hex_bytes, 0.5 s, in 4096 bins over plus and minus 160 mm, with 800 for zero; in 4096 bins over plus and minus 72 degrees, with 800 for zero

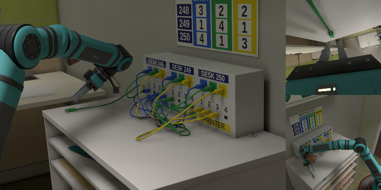R -279 381 1599, -78 62 -12, 16 0 -99, 25. Camera 436, -1 24 97, 100 6 0

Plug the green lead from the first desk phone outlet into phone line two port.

8207FC8317FE7FC7FEC4A
